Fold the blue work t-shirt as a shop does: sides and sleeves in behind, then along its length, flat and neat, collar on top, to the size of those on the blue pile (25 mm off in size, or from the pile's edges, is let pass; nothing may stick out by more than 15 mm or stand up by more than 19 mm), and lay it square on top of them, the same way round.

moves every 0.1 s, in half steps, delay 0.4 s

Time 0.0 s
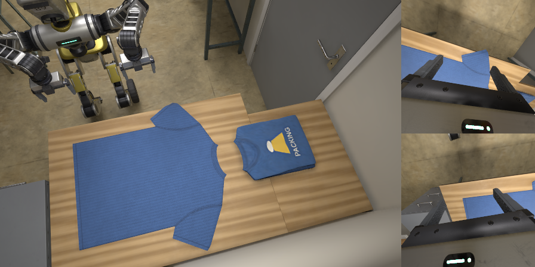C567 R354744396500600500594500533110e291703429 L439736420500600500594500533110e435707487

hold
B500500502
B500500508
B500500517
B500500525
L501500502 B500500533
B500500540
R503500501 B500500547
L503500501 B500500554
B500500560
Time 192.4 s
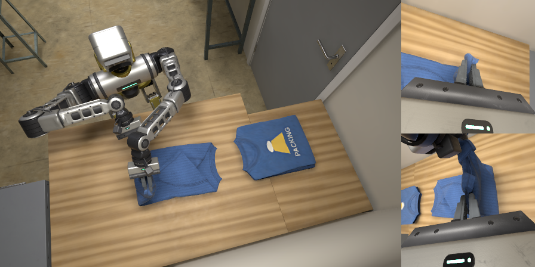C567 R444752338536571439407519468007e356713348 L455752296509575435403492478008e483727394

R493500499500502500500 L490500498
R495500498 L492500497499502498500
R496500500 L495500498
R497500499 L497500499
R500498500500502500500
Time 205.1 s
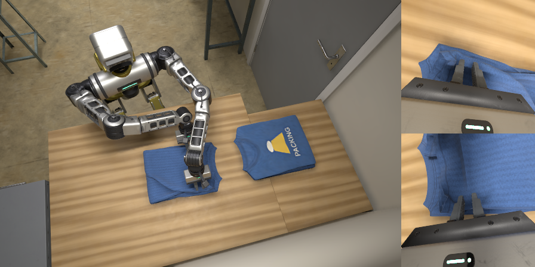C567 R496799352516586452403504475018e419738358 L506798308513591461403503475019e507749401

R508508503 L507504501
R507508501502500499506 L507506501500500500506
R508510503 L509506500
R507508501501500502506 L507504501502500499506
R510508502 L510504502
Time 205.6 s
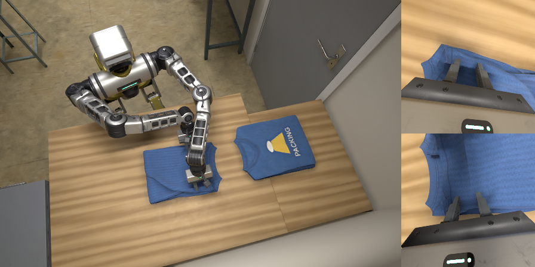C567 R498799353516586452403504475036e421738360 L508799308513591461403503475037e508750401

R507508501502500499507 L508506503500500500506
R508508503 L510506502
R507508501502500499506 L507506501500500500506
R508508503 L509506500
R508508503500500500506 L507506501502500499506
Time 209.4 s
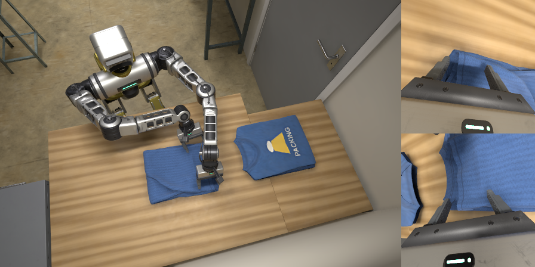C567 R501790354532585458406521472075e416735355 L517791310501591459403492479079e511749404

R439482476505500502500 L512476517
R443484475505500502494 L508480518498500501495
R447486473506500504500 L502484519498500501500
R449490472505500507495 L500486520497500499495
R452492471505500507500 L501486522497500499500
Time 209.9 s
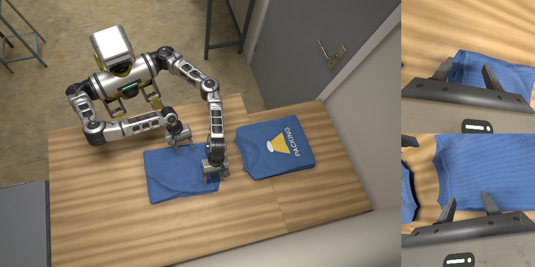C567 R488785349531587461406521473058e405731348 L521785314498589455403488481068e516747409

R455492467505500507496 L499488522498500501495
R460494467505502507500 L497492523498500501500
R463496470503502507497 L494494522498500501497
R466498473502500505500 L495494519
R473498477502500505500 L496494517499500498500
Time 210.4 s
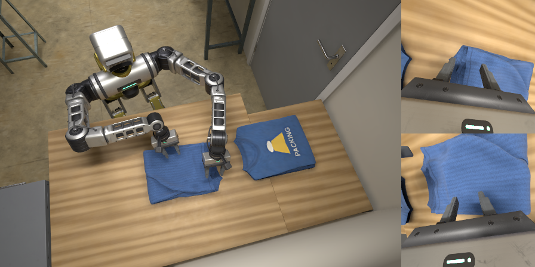C567 R474782342528590465406519473043e390729342 L521780319498588453403488481053e521745415

R484500488 L498496510
R494500496 L500500504500500500500
R499500498
hold
R501500497500498500504
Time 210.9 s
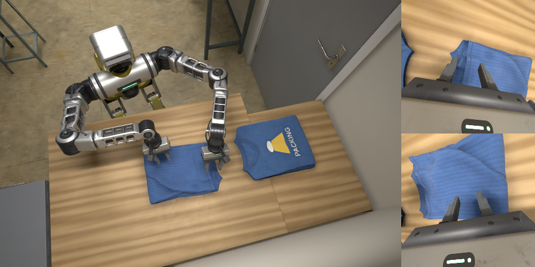C567 R465781334523592468404515474040e381730339 L520778324499588452403488481050e525744422

R502502484502492504500
R504504470501486508507
R506506458500482511500
R508506453500478511505
R507510451502476510500
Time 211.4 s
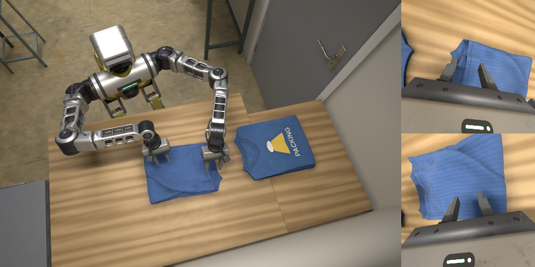C567 R465781333522592469405514472044e381731338 L520778325498588452403488481050e525744422

R508512453502474510503
R509514457502474510500
R509516461501476508500
R508518464501478506500
R507520471502480505500
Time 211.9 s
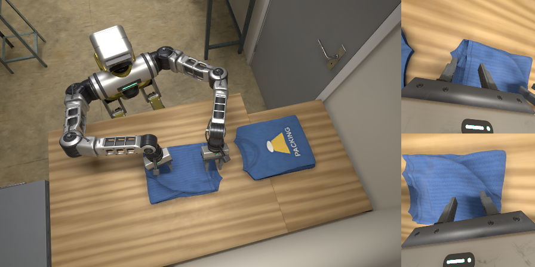C567 R467783320519595475412505453056e384735338 L520778325498588452403488481050e525744422

R507520475502482505500
R505520481502486504503
R503520488503488501500
R503516492502492499500
R502508495500496500500
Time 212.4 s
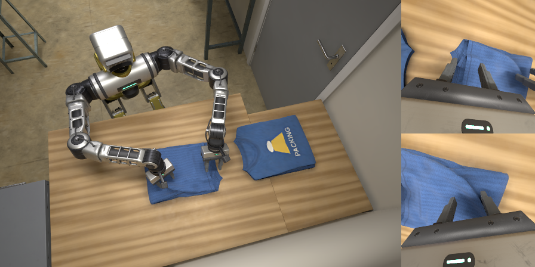C567 R469788312517597480422501437056e389739337 L520778325498588452403488481050e525744422

hold
hold
hold
hold
R500506500
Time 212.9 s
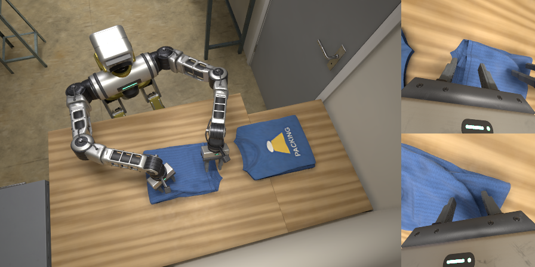C567 R470791309517597483428501431059e391742337 L520778325498588452403488481050e525744422

R500512500
R498516501
R498518501
R500520500
R500520500
R500516500
R499512498
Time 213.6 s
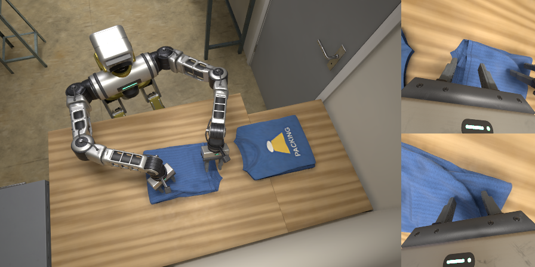C567 R470793309517597483428501431059e390743337 L520778325498588452403488481050e525744422

R500508500500500500497
R500504500500500500509
hold
hold
hold
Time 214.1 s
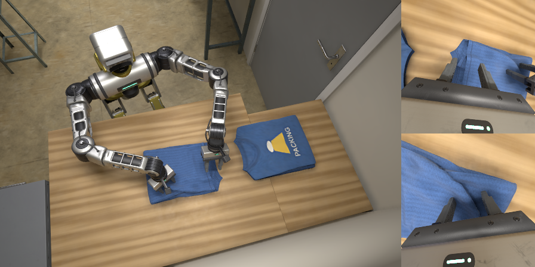C567 R469798309517597483427501431059e390745336 L520778325498588452403488481050e525744422

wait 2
R500504500
R500506500
R500508500
R500508500
R500508500
R500508500
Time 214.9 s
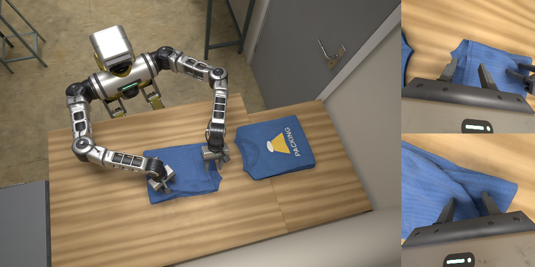C567 R469799309517597483428501431058e390746336 L520778325498588452403488481050e525744422

R500508500
R498508501500500500505
R497508499
R497508497501500502508
R496510495
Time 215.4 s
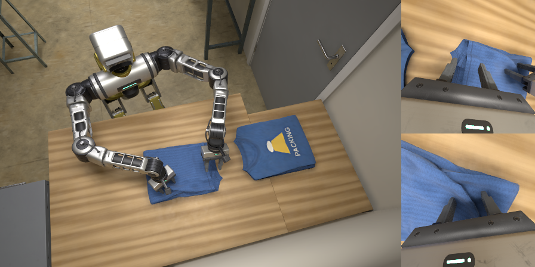C567 R469800309518597483427501431058e390746336 L520778325498588452403488481050e525744422

R496510495501500502505
R493508494
R494510496500500500505
R493510494
R495510493501500502505
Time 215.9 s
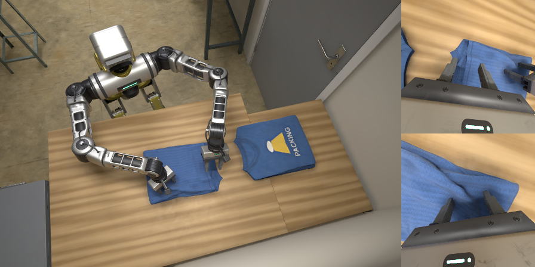C567 R469800308517597483428501431072e389746336 L520778325498588452403488481050e525744422

R493510494
R493510494501500502505
R492510492
R493510494500500500505
R492512492
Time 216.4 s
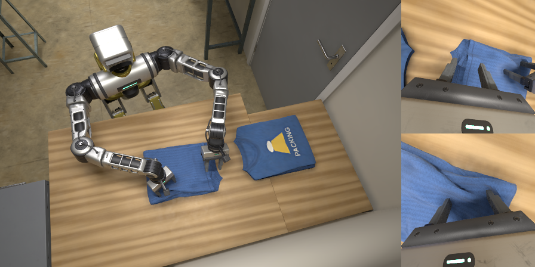C567 R468800308518597483428501431081e389747336 L520778325498588452403488481050e525744422

R492512492501500502505
R492510492
R492510492
hold
hold
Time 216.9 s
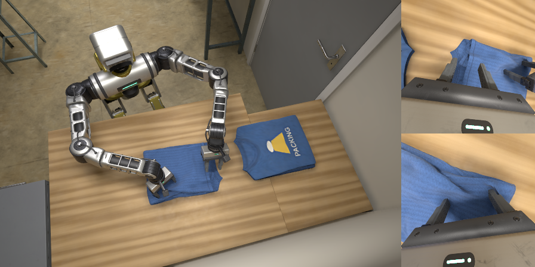C567 R467800307518597483428502430094e388747335 L520778325498588452403488481050e525744422

hold
R496504495 L493500514499498498500
R496498495 L485498531497498497500
R497492497 L478496540497498497500
R497484497 L471498543497498497500
R499480498 L460500548496498495500
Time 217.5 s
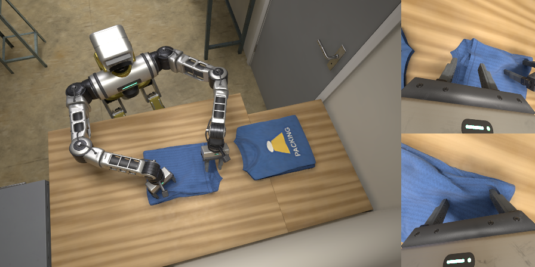C567 R467800307518597484428502430094e387747335 L520778325498588452403488481050e525744422

R502476499498502501497 L454500549495498493503
R500476500 L448500547495498493500
R497478497499504498492 L442502543497498493500
R494478492496512495500 L435504537496498491500e499482507
R490480487493522494482 L430506530496498491500
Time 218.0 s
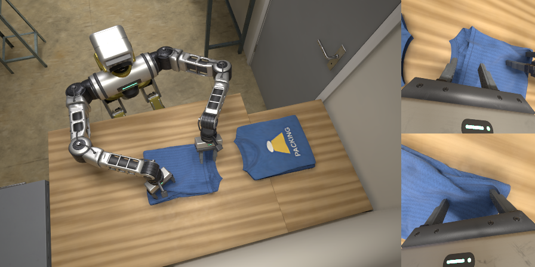C567 R466796306517597484428501431095e388745336 L512778337503585448403491479050e531743434

R487482484492528492500 L427506523497498493500
R484486483492528492493 L428508516498498495500
R487486484494526492500 L436508513498498495500
R490490487494524492500 L448506510498498495500
R494494492496514495500 L469504505
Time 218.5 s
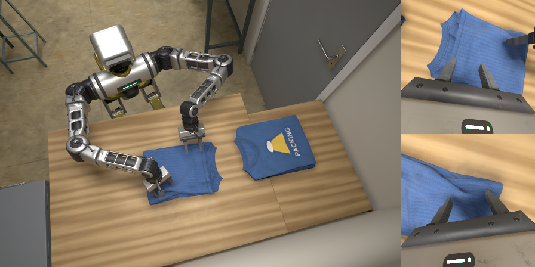C567 R465790304518596478420501440077e385741336 L495779347511582444403498477053e531740435

R497498499
hold
hold
R494500496499504498500 L473502494499500498503
R486502493496510495500 L445506489501500497508
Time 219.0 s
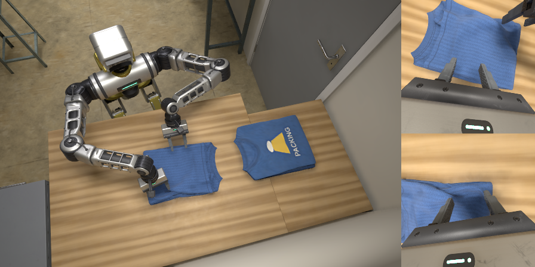C567 R462788301519593469410504456070e382740335 L481780350516581443403501475053e527737428

R479504492495514493500 L426510486500500496500e455480441
R479504492495514493500 L422512486499500494504
R480502489496512495500 L420514487
R481504491498512495500 L419516485500498496503
R483506492498510495500 L428518486
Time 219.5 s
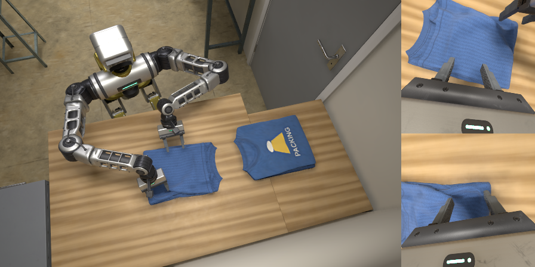C567 R460788300519593467409505460070e380739335 L476781348516581443403502475061e524736423

R484508494497508497500 L438520488501500497500
R487508495497506499500 L450522489501500497500
R490510498499504498500 L457522491
R492510497 L469520494499500498500
R497506497500502500500 L479518496
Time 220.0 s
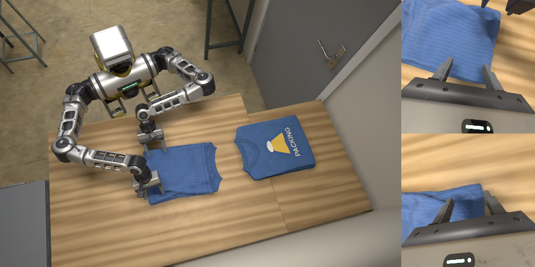C567 R455789298520590462405509470070e373740334 L454785344521580443404507474068e508733406

R499502498
R500502500 L497504499
hold
hold
R500506500 L498506501
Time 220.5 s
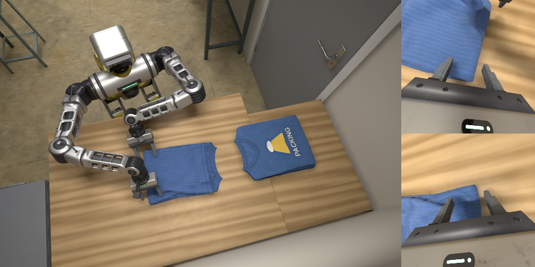C567 R452791297520589460404509474070e371741334 L444790342523579444404509474068e498735399

R498512501 L500512500
R498518501 L500518500
R500522500 L500522500
R500524500 L500524500
R498522501 L500522500
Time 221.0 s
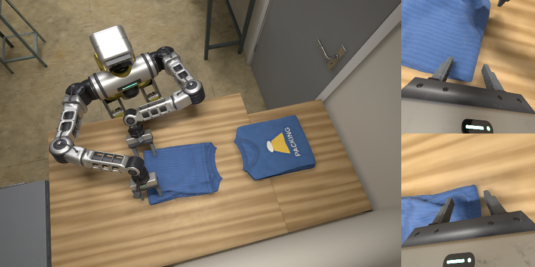C567 R452792297520589460404509474070e371741334 L444791342522579444404509474068e498736398

R498518501 L498518501500498500500e494502496
R500516500 L500516500
R500510500
hold
L500500500
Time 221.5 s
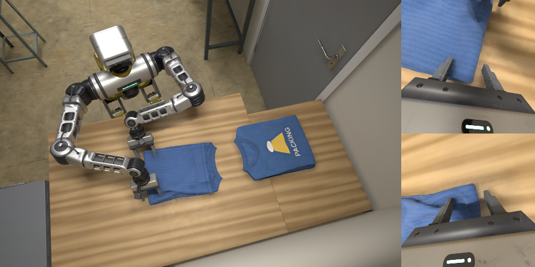C567 R452797297520590460404509474070e371744333 L444797342522579444404509474068e498739397

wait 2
R500504500 L500502500
R500506500 L500504500
R499508503 L500504500
R499508503 L500504500
R500510500
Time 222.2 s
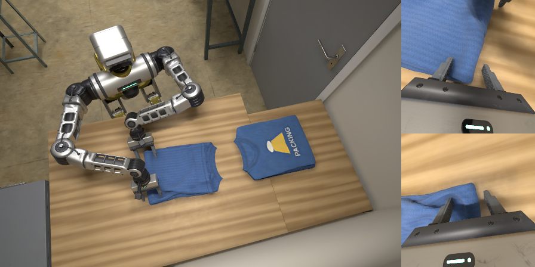C567 R452800297520589460404509474070e371745333 L444799342523579444404509473068e497739397

R500512500 L500504500
hold
L499504498
hold
L502504499
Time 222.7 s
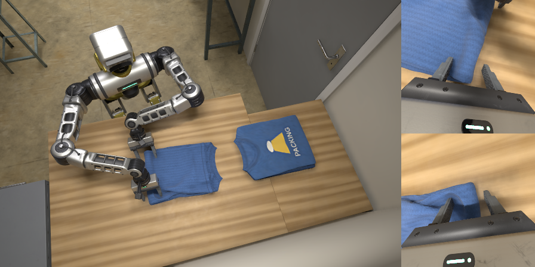C567 R452801297520589460404510474070e370745333 L444800342523579444404509473068e497740397

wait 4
L499504498
L499506498
hold
hold
R499510503501502502496 L502506499501500502497
R501510502
R503510501501500502495 L504506500501502502496
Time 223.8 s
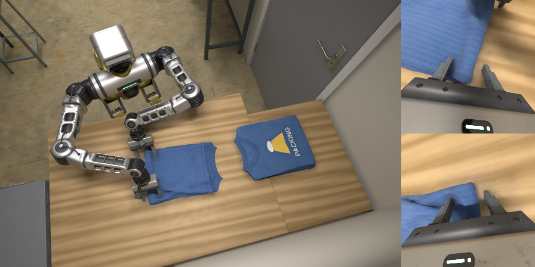C567 R452801297520589459404510474070e370745333 L443800342523579444404509473068e497740397

R505510502 L506506499
R505510502502500504495 L506506499501500502495
R505510502 L507508501
R505512502502500504496 L507506501501500502496
R508512503 L509508500
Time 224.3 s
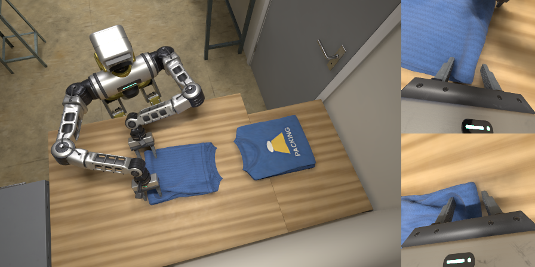C567 R453801297520589459404510475061e371745333 L444800342523579444404509474062e497740397

R505512502501500502495 L507508501501500502495
R508512503 L509506500
R505514502502498504496 L507508501503500501496
R508514503 L509508500
R508512503502500504495 L509508500501500502495
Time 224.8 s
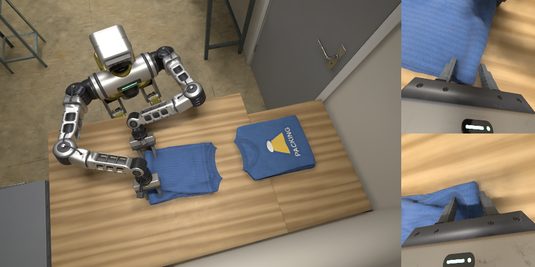C567 R454801298520589459404510475047e373745333 L446800343523579443404509474048e499740398

R510512502 L512508501
R508514503503500501496 L509506500503498501496
R508514503 L509508500
R508512503501498502495 L509508500501500502495
R510512502 L512508501
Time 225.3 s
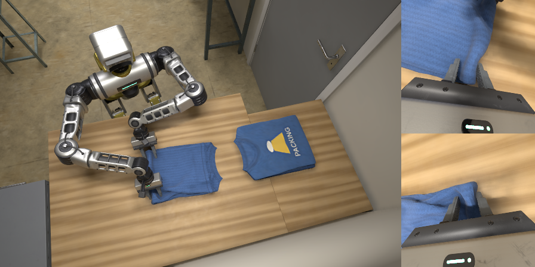C567 R456801298520589459404509475038e374745333 L447800343523579443404509474038e500740399

R508512503501500502496 L509508500503500501495
R510512502503500501500 L511508500
R510514502503500501495 L509508500502500499496
R510514502 L512508501
R508514503501498502495 L511508500501498502495
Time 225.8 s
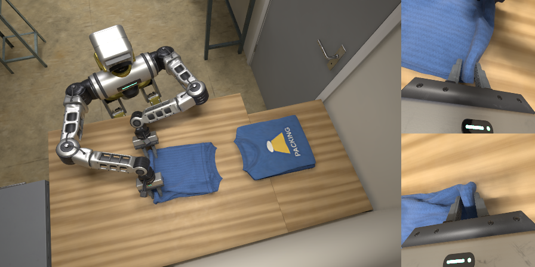C567 R458800299520589459404510474025e376745333 L449800344523579443404509474025e502740400

R510514502 L512508501
R510514502503500501491 L509508500502500499492
R508512503503500501491 L509508500502500499492
R503514501503500501495 L506508499502500499494
R503514501503500501495 L504508500503500501494
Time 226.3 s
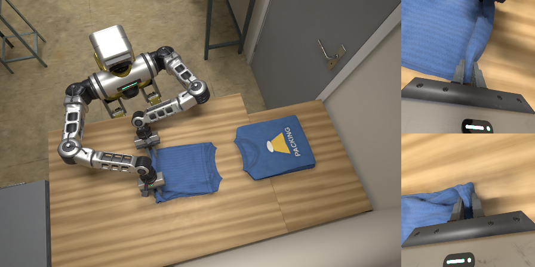C567 R459800299520589458404509474017e377745333 L451800344523579443404508473017e504740401

R503512501 L502508499503500501495
L504508498502500499495
L504508498502500499495
hold
hold
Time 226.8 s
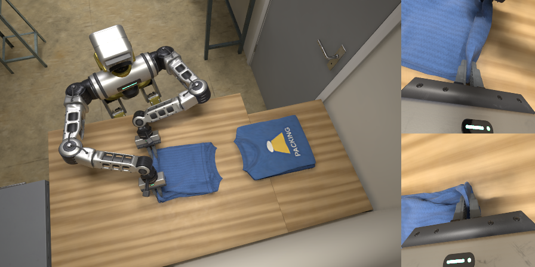C567 R460800299520589459404510475008e378745333 L451799344523579443404509474009e504740401

L502506499
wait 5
R504508500501498502500 L504504498
R505502502 L504498498
R505496502 L504492498501500502500
R503490501501500502500 L502488499
R503484501 L502486499501500502500
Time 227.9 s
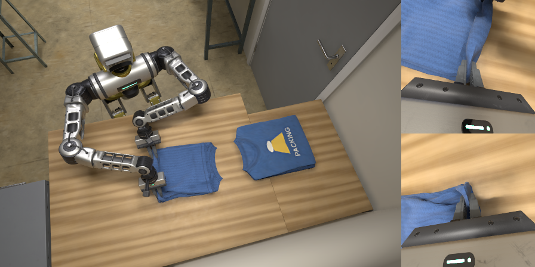C567 R460800299520589459404510475008e378745333 L452799344523579444404509474009e504739401

R504480500 L502482499
R504478500 L503478501499500503500
R503476501499500503500 L503476501
R501474502 L501474502
R503472501 L500472500501500502500
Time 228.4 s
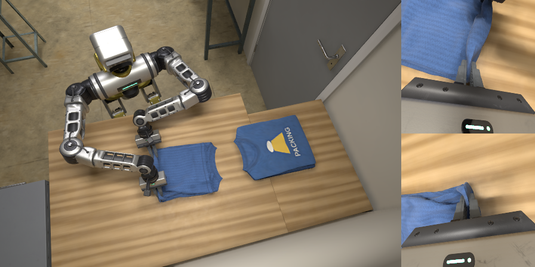C567 R461797299519589459404508474008e379744334 L452796344522580444404508474009e505738402

R502468499499500503500 L500470500
R503466501 L501466502499500503500
R501462502498500501500 L501462502
R501458502496500502500 L498460501499502503500
R501456502496502502500 L498456501
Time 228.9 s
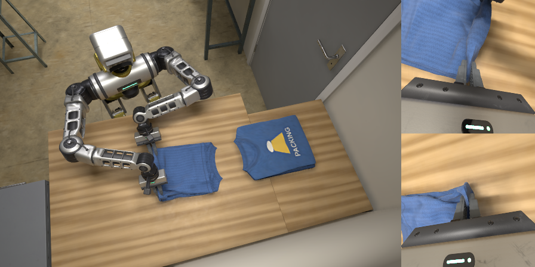C567 R461789300517589458404506474008e381740335 L452788345521580444404507474009e507735405

R501452502497502503500 L498452501496500502500
R501450502497500503500 L496452502496500502500
R502450504496500502500 L499450503496502502500e499474513
R501450502496502502500 L499450503497502503500e500474515
R502448504496500502500 L496448502
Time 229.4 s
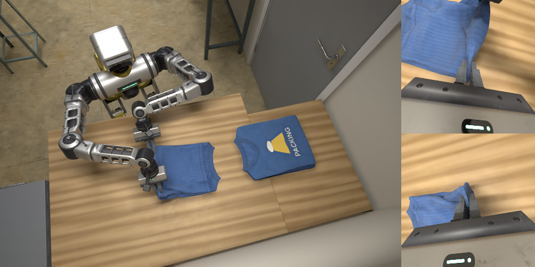C567 R462779300515589456403504475008e382736337 L452778345519580443403505475009e507731407

R502450504496500502500 L498450501498500501500
R499450503 L496450502496500502500
R499452503496500502500 L497452503
R499454503496500502500 L498454501498500501500
R500456500 L498456501498502501500
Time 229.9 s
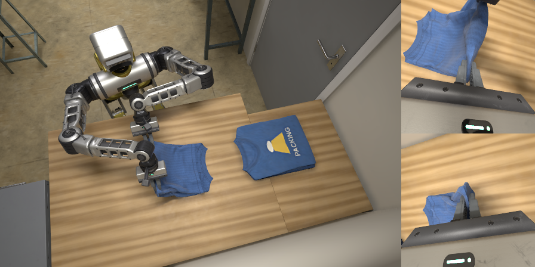C567 R462765301514588454403502475008e384730339 L452764345517579441403502475009e507725410

R500458500498500501500 L496456502
R499458503 L496458502498500501500
R499458503497502499500 L496460502
R498462501 L496462502498500501500
R498464501498500501500 L498464501496500502500
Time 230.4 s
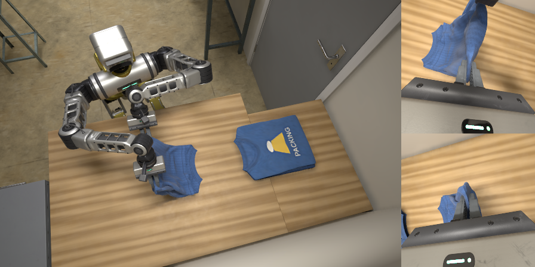C567 R462752301513587452403500475008e386724343 L451751346516578439403501476009e506720413

R498466501 L498466501
R498468501498500501500 L498468501
R499470503 L496470502
R499472503498500501500 L496472502497500499500
R498476501 L496476502
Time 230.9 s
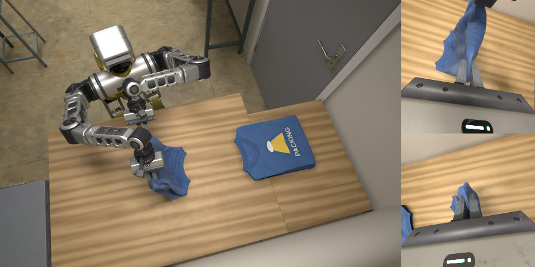C567 R461742302512586450403500476008e389720346 L450741346515577438403500476009e504716414

R500480500 L498478501
R500488500
L500496500
hold
hold
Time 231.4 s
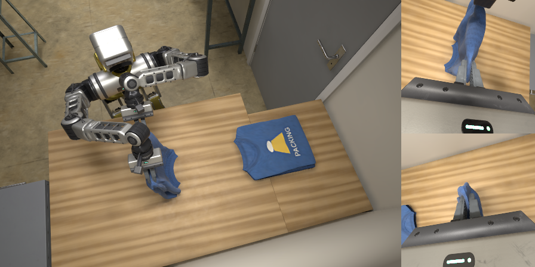C567 R461734302512585450403499476008e391717349 L450733347516576437403500476009e501713415

hold
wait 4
R500496500 L500496500
R500486500e496482502 L500484500e500484504
R500470500e496466502 L498470501e502466504
R500454500e498456501 L499456503e501456502
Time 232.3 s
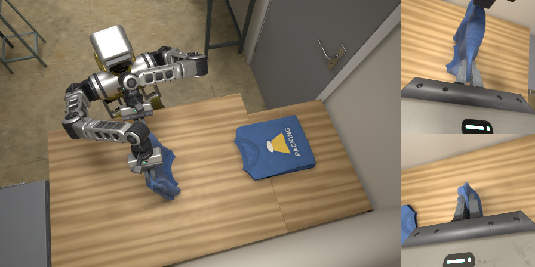C567 R461733302512585449403499476008e392716350 L450732347516576437403500476009e501712415

R500446500e503452503 L500448500e498454501
R500446500e502452504 L500446500e498454501
R501450502e501454502 L500452500e498454501
R501454502e501456502 L500454500e501456502
R500458500e498458501 L500456500e501458502
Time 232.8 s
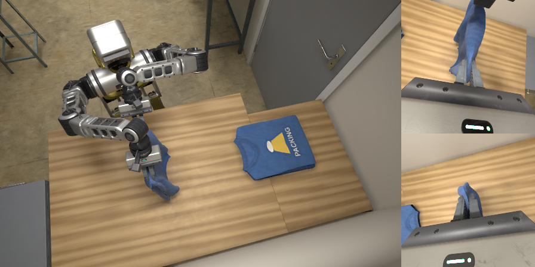C567 R461724302512585450403499476008e392707351 L450723347516576437403500476009e500703416

R500464500e497460497 L500464500e503460501
R500476500e492468492 L500478500e506468499
Re493486494
hold
hold
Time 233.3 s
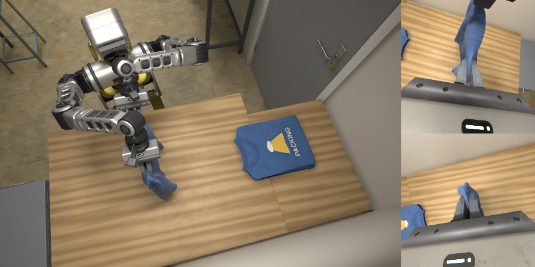C567 R461711302512585449403499476008e392695351 L449711347516576437403500476009e500691416

R500498500
hold
hold
L500498500
hold
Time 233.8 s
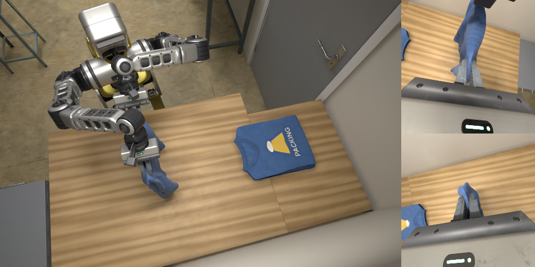C567 R461711302512585449403499476008e391693350 L450710346516576437403500476009e501689416

hold
hold
hold
hold
hold
hold
